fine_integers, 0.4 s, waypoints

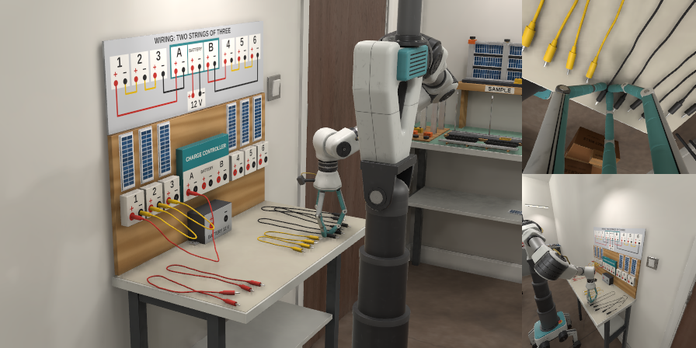R 338 -380 812, 0 0 -100, -1 -100 0, 4, tips 0 -12 199, 3 3 198, -7 6 198. Base. Camera -625 1631 1631, 49 -83 -27, -86 -51 0
33843,-37987,81159,31402,-87,-66,399,0,-1184,19873,266,316,19825,-719,579,19798,0,0,0

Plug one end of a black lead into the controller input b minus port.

33953,-37947,83545,31444,157,-97,0,0,-685,19773,-123,-81,19627,-420,183,19699,1,12,2
